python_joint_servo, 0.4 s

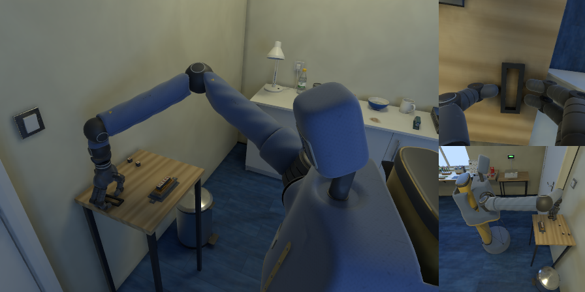R joints 113 38 -123 94 -71 16 63, 827 -297 802, 0 0 -100, 17 99 0, 47, tips 0 -36 158, 15 34 160, -15 34 160. Torso joints 516. Base. Camera 216 491 1658, 16 -83 -54, -98 -21 2
arm.servo_j([1.976, 0.666, -2.144, 1.647, -1.231, 0.284, 1.107])
arm.gripper.move(0.047)
arm.move_thumb(0.000, -0.036, 0.158)
arm.move_index(0.015, 0.034, 0.160)
arm.move_middle(-0.015, 0.034, 0.160)
torso.move(0.516)
base.move(0.000, 0.000, 0.000)

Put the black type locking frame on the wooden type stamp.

arm.servo_j([1.974, 0.664, -2.146, 1.646, -1.231, 0.282, 1.108])
arm.gripper.move(0.033)
arm.move_thumb(0.000, -0.026, 0.156)
arm.move_index(0.015, 0.026, 0.158)
arm.move_middle(-0.015, 0.026, 0.158)
